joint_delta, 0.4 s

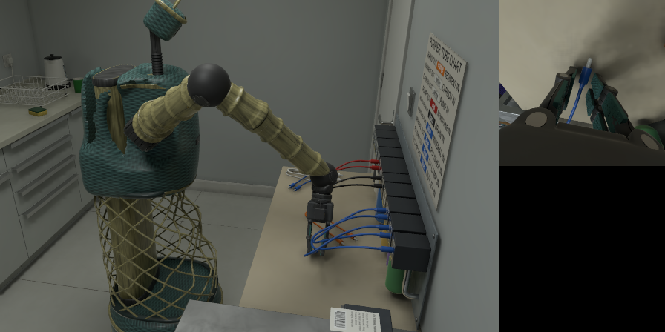R joints 134 39 16 105 -82 -63 -42, 707 -477 863, -3 -42 -91, 100 -7 0, 28. Torso joints 586. Base. Camera 676 -1685 1688, -14 90 -41, 99 15 0

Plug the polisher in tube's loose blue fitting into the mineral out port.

R499500499499499502500472 B500500500
